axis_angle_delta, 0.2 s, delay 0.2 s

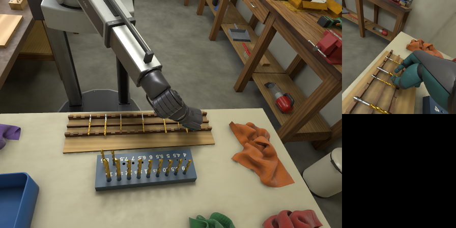R 528 391 845, -29 1 -96, 3 100 0, 0, tips 20 35 123, 21 60 122, 6 29 74, -9 26 81, -17 28 71. Base. Camera 988 141 1468, -61 24 -75, 19 97 15

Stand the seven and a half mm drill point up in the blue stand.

position: 0.1 0.0 -1.6; thumb: 0.0 0.0 0.0; middle: 0.0 0.0 0.0; ring: 0.0 0.0 0.0; little: 0.0 0.0 0.0
base: 0.0 0.0 0.0
